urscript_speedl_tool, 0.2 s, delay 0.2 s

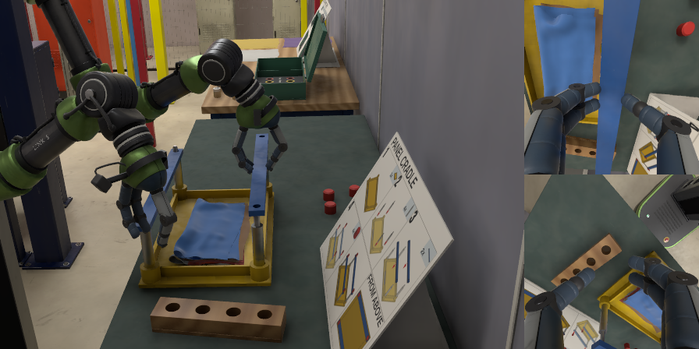R -205 480 872, 0 100 0, -73 0 68, 41, tips 0 -30 145, 12 29 147, -12 29 146. L -25 494 1180, 0 100 -1, 100 0 -2, 24, tips 0 20 144, 12 -21 146, -12 -21 146. Base. Camera 668, -2 40 92, 100 4 0

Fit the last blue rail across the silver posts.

speedl(in_tool([0.000, 0.000, 0.000, 0.00, 0.00, 0.00]), a=5) # right
rq_move(170) # right
set_thumb([0.000, 0.000, 0.000]) # right
set_index([0.000, 0.000, 0.000]) # right
set_middle([0.000, 0.000, 0.000]) # right
speedl(in_tool([0.001, 0.001, 0.012, 0.00, 0.00, 0.00]), a=5) # left
rq_move(237) # left
set_thumb([0.000, 0.000, 0.000]) # left
set_index([0.000, 0.000, 0.000]) # left
set_middle([0.000, 0.000, 0.000]) # left
set_base([0.000, 0.000, 0.00])
